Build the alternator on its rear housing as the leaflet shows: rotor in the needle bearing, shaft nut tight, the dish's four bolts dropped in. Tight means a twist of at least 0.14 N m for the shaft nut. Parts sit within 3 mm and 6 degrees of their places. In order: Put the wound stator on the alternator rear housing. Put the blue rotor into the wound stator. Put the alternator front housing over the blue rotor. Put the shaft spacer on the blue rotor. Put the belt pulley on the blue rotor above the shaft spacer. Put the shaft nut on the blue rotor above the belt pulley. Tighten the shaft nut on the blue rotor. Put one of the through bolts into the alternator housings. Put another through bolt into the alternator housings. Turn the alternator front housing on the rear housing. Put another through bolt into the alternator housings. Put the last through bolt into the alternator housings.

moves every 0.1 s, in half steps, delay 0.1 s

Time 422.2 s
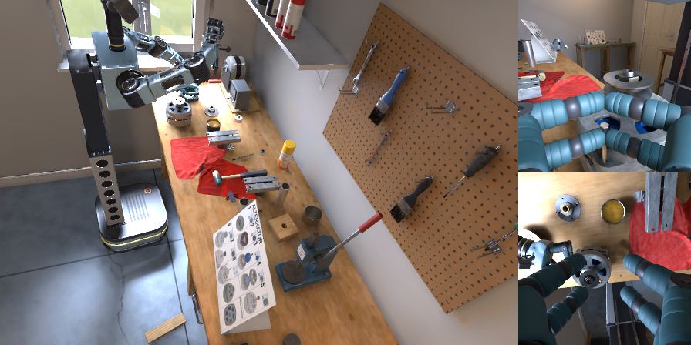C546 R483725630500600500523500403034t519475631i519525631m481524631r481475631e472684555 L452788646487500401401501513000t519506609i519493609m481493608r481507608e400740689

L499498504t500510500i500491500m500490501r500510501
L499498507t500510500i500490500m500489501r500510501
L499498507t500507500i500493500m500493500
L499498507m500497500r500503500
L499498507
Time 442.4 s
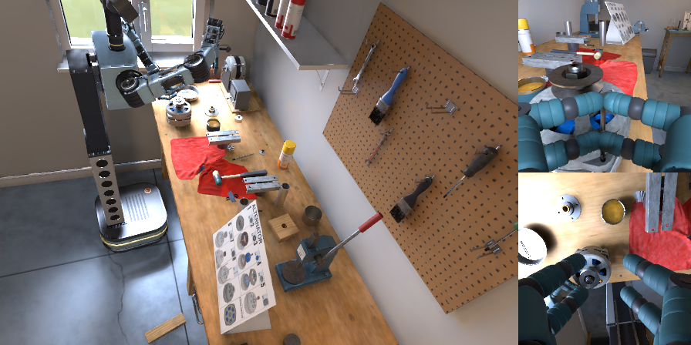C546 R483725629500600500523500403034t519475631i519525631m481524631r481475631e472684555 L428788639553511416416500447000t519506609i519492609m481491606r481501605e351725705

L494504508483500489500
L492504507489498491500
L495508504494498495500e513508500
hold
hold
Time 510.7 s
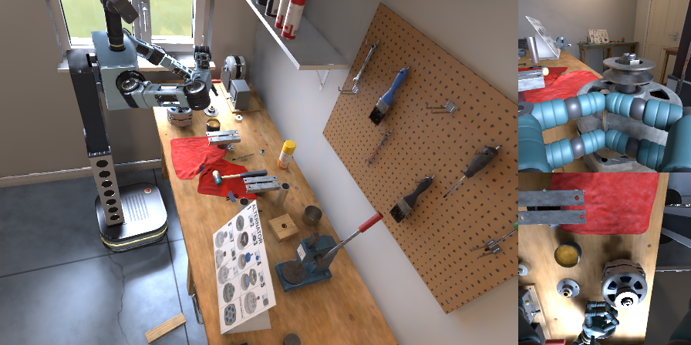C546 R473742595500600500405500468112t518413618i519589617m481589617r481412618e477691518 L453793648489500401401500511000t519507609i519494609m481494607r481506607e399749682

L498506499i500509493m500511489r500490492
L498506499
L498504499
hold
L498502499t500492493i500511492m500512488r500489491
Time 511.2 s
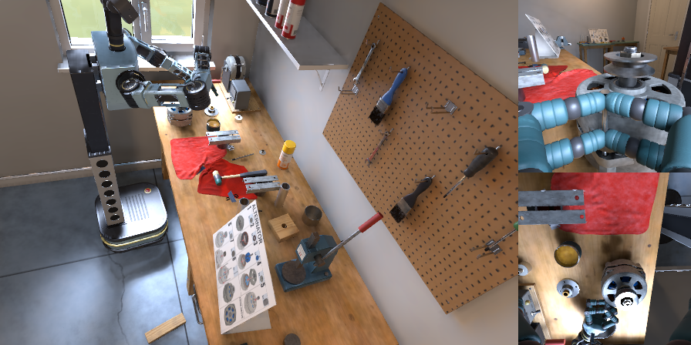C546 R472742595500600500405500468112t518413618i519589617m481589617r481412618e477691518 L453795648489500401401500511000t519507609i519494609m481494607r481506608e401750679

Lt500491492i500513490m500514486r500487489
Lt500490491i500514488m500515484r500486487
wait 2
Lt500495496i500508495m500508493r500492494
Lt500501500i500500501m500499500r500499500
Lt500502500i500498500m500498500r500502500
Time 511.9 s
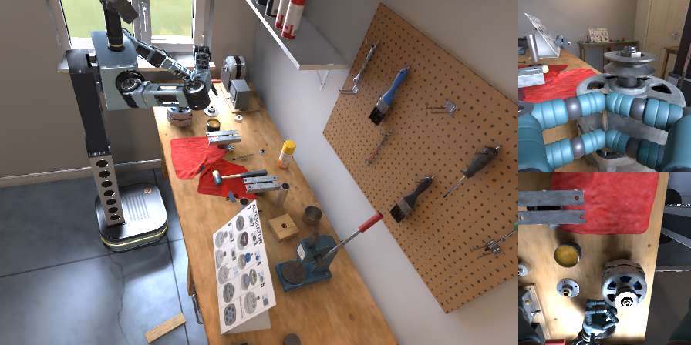C546 R472742595500600500405500468112t518413618i519589617m481589617r481412618e477691518 L453795648489500401401500511000t519507609i519494609m481494607r481506608e402750679

Lt500504500i500495500m500495500r500505500
Lt500508500i500491499m500491501r500509500
Lm500491501r500511501
Li500494500r500511502
Lm500497501r500509502
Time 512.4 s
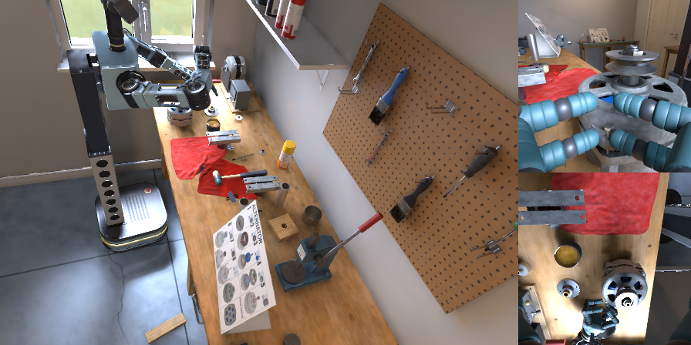C546 R473742595500600500405500468112t518413618i519589617m481589617r481412618e477691518 L454795648489500401401500511013t519515609i519486609m481486608r481514607e402750679

Lr500502501
Lm500499501r500499501
Lr500497501
hold
Lr500498501
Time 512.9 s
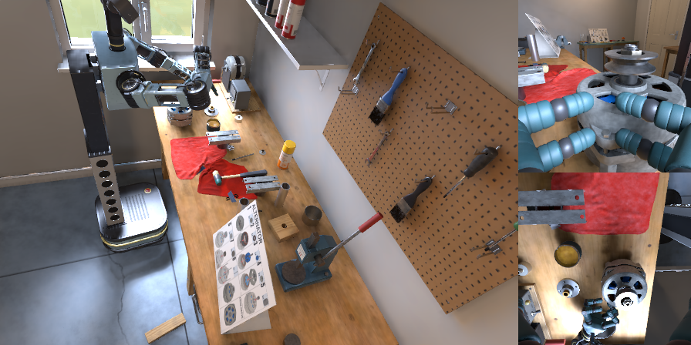C546 R473742595500600500405500468112t518413618i519589617m481589617r481412618e477691518 L453795648489500401401500511016t519516609i519484609m481484609r481517609e402750679

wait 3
L495496496
hold
Lr500501501
L495498496
Lr500502501
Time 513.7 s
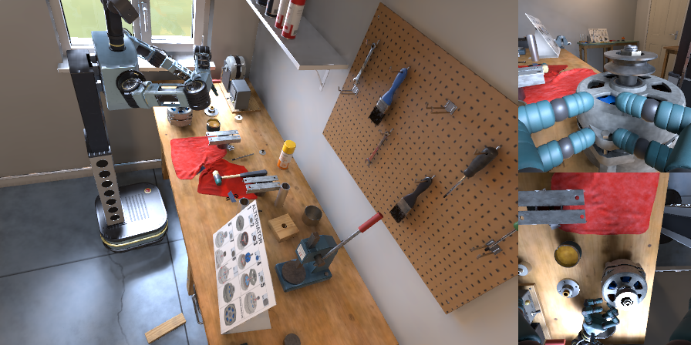C546 R473742595500600500405500468112t518413618i519589617m481589617r481412618e477691518 L453795648489500401401500511016t519516609i519484609m481484609r481515609e401750679

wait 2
L499480514r500503501
L500458533
L497430546503500500500
L491412551506498499500r500499500
L474406566518494499500e427426595
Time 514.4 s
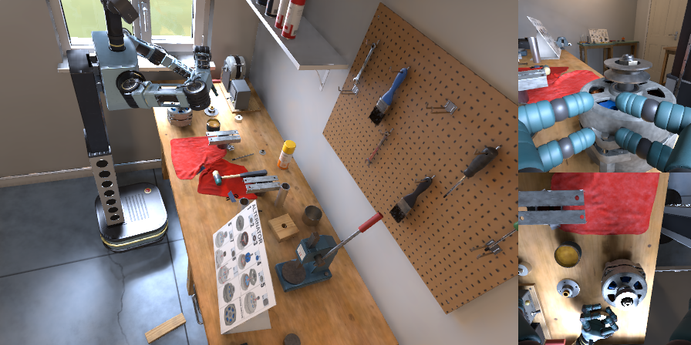C546 R473742595500600500405500468112t518413618i519589617m481589617r481412618e477691518 L454790652489501401401500511016t519516609i519484609m481484609r481517610e400748683

L455408581532490497500e402412601
L441412593541484499500
L435414597543480500500
L434414598538478499500
L438420593534478499500
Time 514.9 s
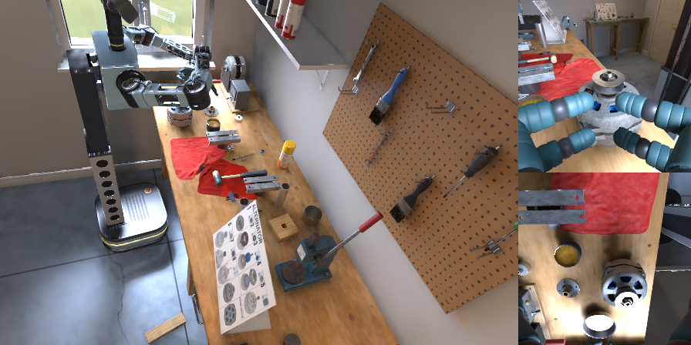C546 R473742595500600500405500468112t518413618i519589617m481589617r481412618e477691518 L446772668497522402400500503016t519516609i519484609m481484609r481516609e379731703

L456444567524484498500
L475468536513490500500
hold
hold
hold
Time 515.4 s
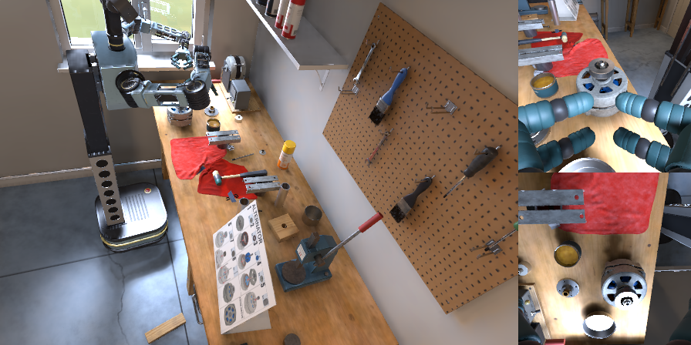C546 R472742595500600500405500468112t518413618i519589617m481589617r481412618e477691518 L438762681507537407400501492016t519516609i519484609m481484609r481516609e364721707

hold
hold
hold
hold
hold
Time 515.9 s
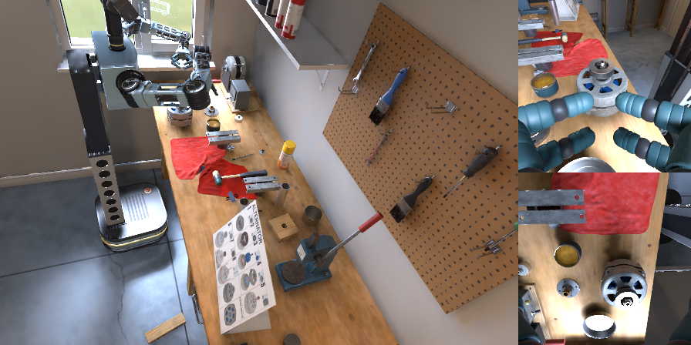C546 R472742595500600500405500468112t518413618i519589617m481589617r481412618e477691518 L438762681507537407400500492016t519516609i519484609m481484609r481516609e364721707

hold
hold
hold
hold
hold
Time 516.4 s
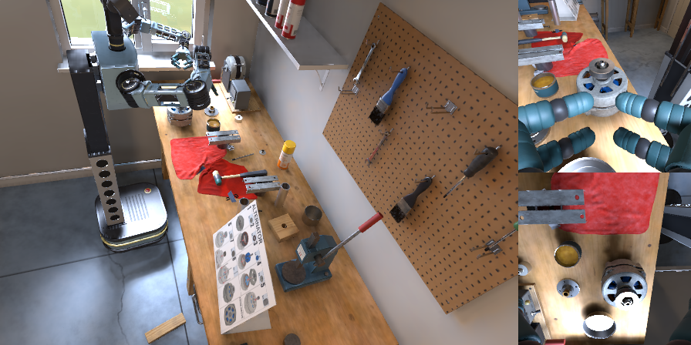C546 R473742595500600500405500468112t518413618i519589617m481589617r481412618e477691518 L438762681507537407400500492016t519516609i519484609m481484609r481516609e364721707

hold
hold
hold
hold
hold
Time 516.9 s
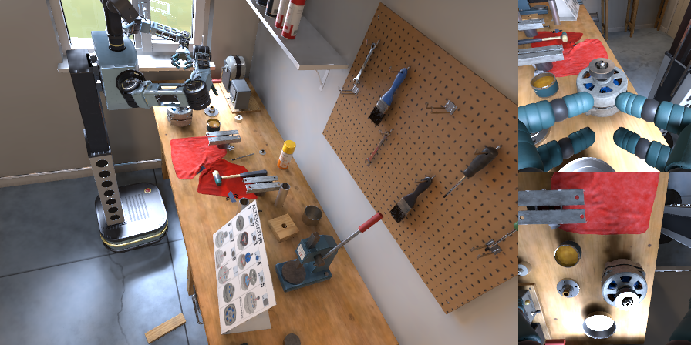C546 R473742595500600500405500468112t518413618i519589617m481589617r481412618e477691518 L438762681507537407400500492016t519516609i519484609m481484609r481516609e364721707

done
